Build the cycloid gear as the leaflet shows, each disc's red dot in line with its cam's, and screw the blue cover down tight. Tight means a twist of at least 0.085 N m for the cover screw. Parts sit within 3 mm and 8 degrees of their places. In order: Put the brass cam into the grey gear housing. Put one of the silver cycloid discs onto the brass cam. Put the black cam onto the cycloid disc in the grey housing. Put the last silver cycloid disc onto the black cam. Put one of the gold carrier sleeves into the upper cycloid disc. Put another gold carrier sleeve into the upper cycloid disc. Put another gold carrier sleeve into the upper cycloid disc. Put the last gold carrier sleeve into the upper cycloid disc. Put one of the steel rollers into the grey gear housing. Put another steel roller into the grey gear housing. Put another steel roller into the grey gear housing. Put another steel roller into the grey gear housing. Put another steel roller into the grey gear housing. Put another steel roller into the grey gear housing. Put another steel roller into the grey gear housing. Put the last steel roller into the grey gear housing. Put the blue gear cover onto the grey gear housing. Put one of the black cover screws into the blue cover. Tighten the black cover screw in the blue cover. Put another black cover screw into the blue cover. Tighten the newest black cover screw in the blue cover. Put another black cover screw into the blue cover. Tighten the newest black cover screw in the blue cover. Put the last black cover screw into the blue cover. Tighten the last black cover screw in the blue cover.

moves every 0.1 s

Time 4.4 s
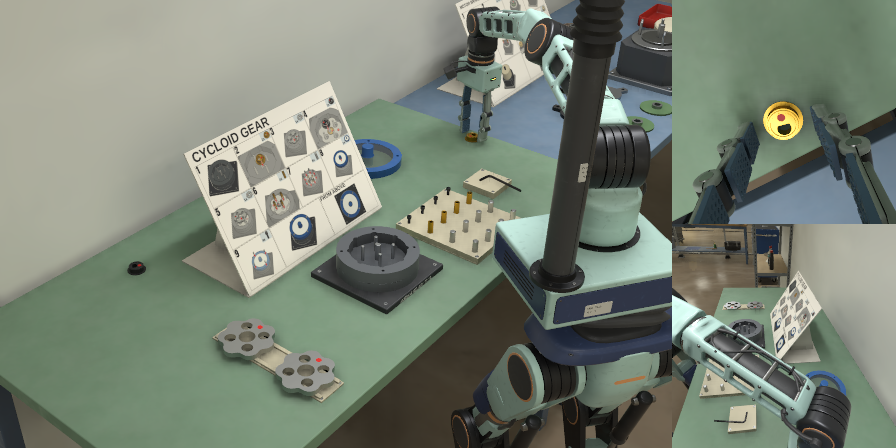C533 R586762757500600500442500582052e608674674

hold
R500500500500499500500
hold
hold
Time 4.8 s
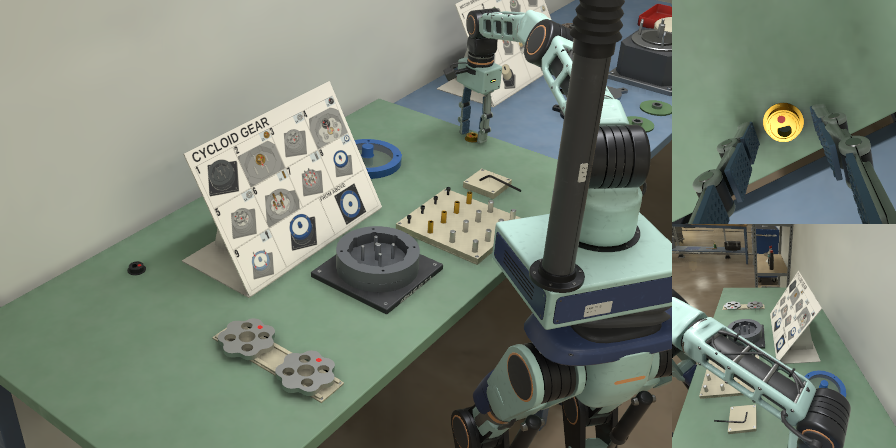C533 R586762757500600500441500581052e608674674

R500499500500500500469
hold
hold
hold
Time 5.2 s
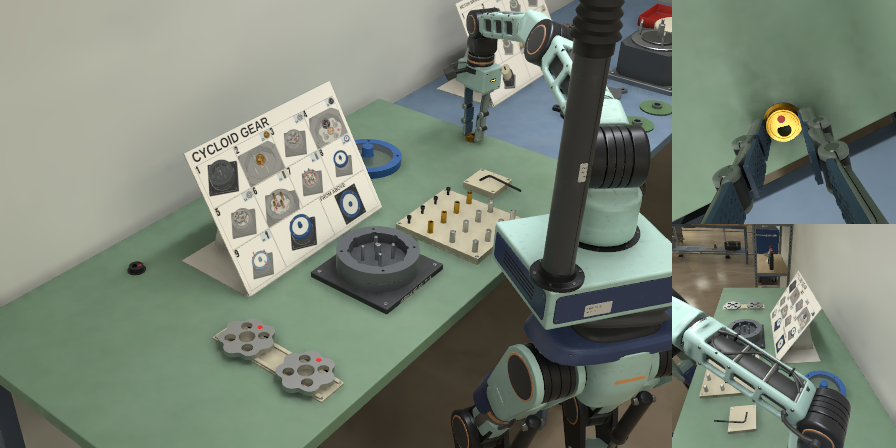C533 R586762757500600500441500581030e608674674

hold
hold
R500498500
R500489500
R500477501
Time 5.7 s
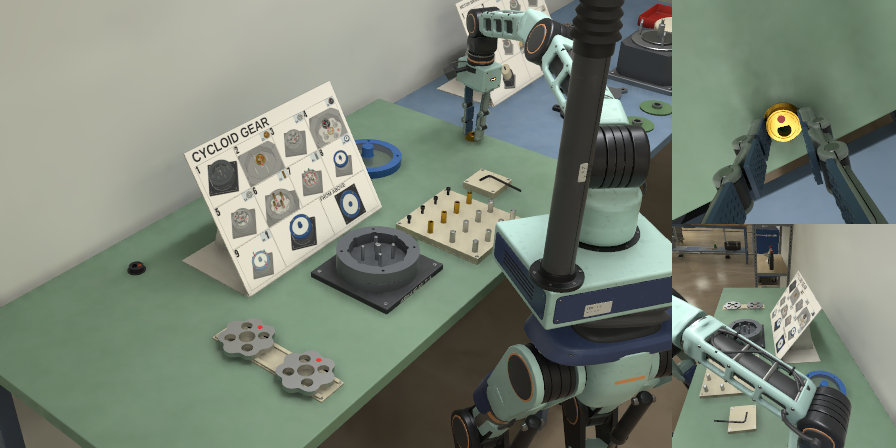C533 R586760757500600500441500581029e608673674

R500463500
R499453498499501500500
R495454489499507500500
R489464477499514500500
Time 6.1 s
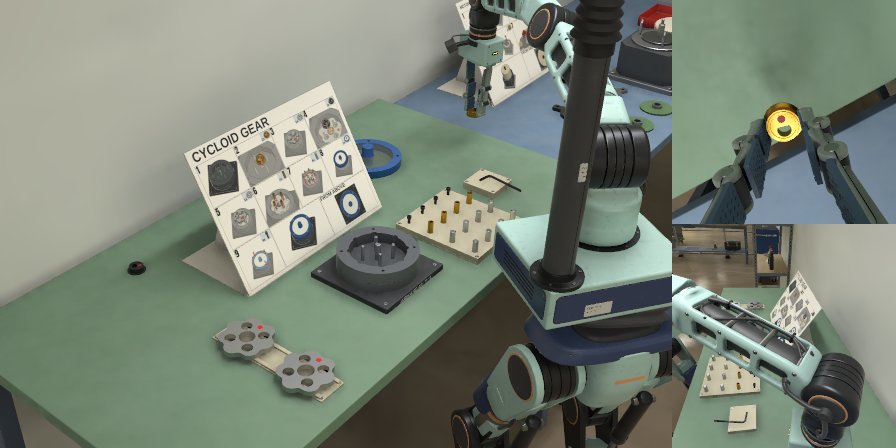C533 R585743756500600500445500584029e608663671

R483480463500521500500
R479493454500526500500e507446476
R475499447499530500500
R473500442498533500500
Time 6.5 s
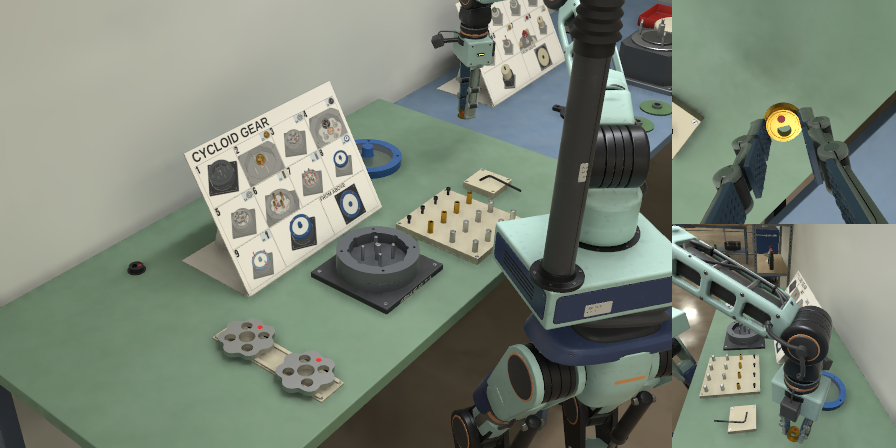C533 R577738737500600501480499598029e610639661

R473500441498533500500
R473500440498534500500
R474499441499534500500
R473499442499534500500
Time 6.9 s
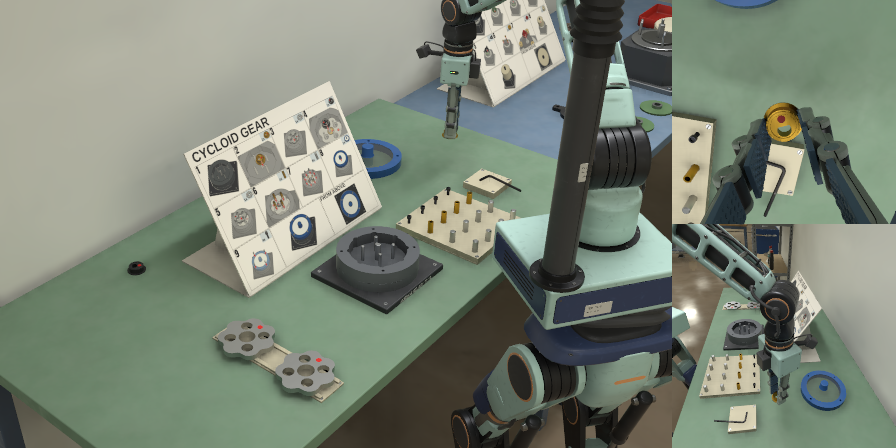C533 R565738712500600501530499595029e604623647

R473500442498534500500
R473500441498534500500
R473500441499534500500
R474499442499534499500
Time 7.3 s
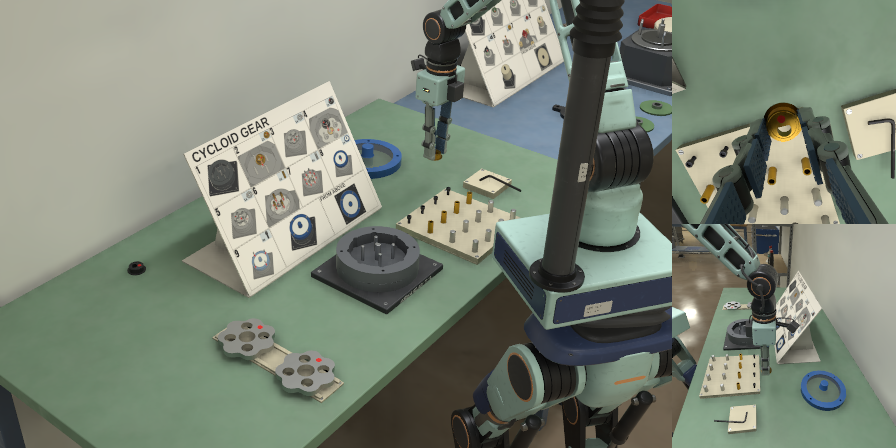C533 R553738686500600500573500569029e595613633

R474499443499533499500
R473500442499534500500
R473500441499534500500
R474499441499534500500
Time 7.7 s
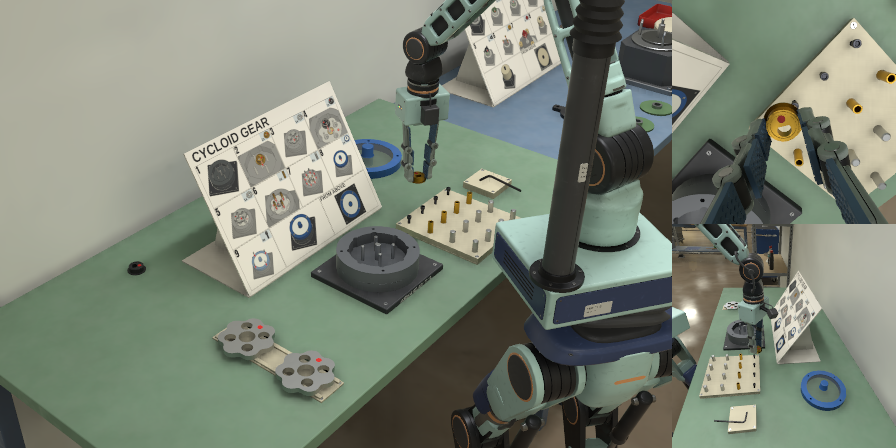C533 R542738662500600500597500525029e589608619

R474499441499535500500
R474500442500535500500
R474500443500534500500
R474500443499533500500
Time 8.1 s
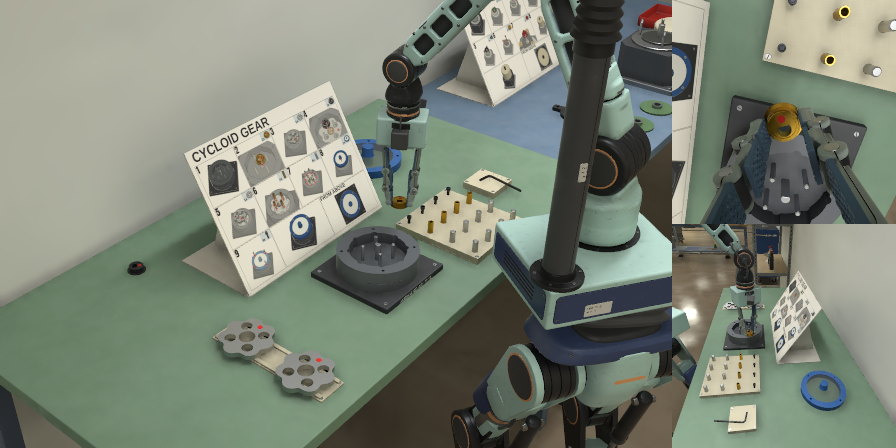C533 R530738636500600500597500474029e583605606

R475501446499531500500
R478504452499528500500
R485510468499520500500
R493515484499510501500
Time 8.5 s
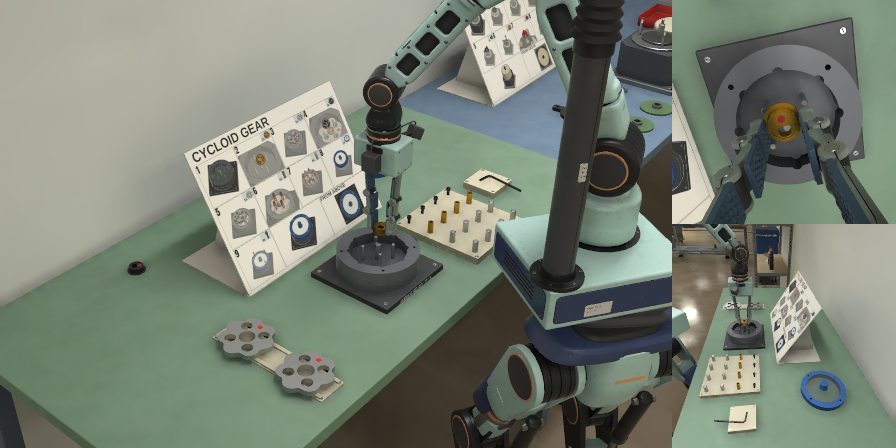C533 R521740617501600500579499439029e577606598

R498513496499503501500
R499506499
hold
hold
